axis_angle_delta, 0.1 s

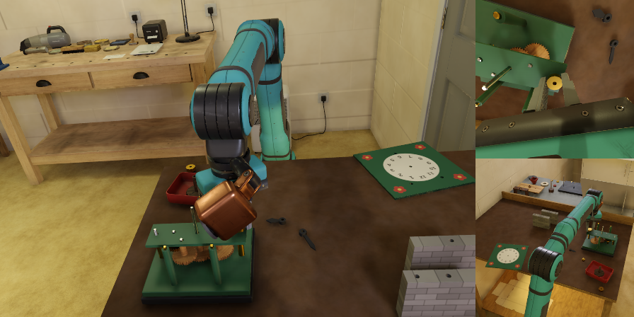R 832 21 1005, 0 0 -100, -57 82 0, 24. Base. Camera 1335 164 1453, -83 -21 -51, -19 98 -10

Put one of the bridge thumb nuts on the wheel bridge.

position: 0.0 -0.1 0.0; rotation: -0.01 -0.01 -1.00 35.0; gripper: 0.0
base: 0.0 0.0 0.0
